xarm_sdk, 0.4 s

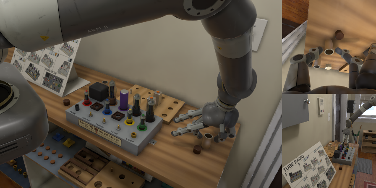R 685 -147 53, 17 20 -97, -63 77 5, 39, tips 0 -32 176, 30 124 157, 0 30 178, -30 124 157. Base. Camera 53 -463 610, 57 63 -52, 77 -63 7
arm.set_servo_cartesian([684.8, -146.8, 52.9, 177.0, 14.8, -141.5])
arm.set_gripper_position(218)
arm.move_thumb(0.0, -32.3, 175.7)
arm.move_index(30.3, 124.2, 157.4)
arm.move_middle(0.0, 30.0, 178.3)
arm.move_ring(-30.3, 124.3, 156.8)
base.move(0.0, 0.0, 0.0)

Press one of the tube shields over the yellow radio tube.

arm.set_servo_cartesian([684.6, -147.0, 53.1, 177.0, 14.8, -141.5])
arm.set_gripper_position(161)
arm.move_thumb(0.0, -27.3, 175.7)
arm.move_index(30.3, 123.3, 157.5)
arm.move_middle(0.0, 25.0, 178.3)
arm.move_ring(-30.3, 123.9, 157.2)
